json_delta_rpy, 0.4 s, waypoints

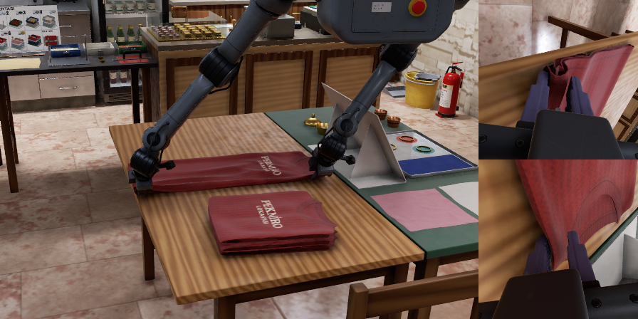R 345 29 29, 68 4 -73, 73 5 68, 24. L 314 634 28, 68 4 -73, 73 4 68, 24. Base. Camera -1500 666 887, 90 -18 -39, -18 -98 2

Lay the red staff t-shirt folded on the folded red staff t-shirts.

{"right": {"position": {"x": -36.1, "y": 0.5, "z": 32.4}, "rotation": {"roll": -0.3, "pitch": 4.8, "yaw": 0.0}}, "left": {"position": {"x": -36.1, "y": -5.4, "z": 32.4}, "rotation": {"roll": -0.3, "pitch": 4.8, "yaw": 0.0}}}
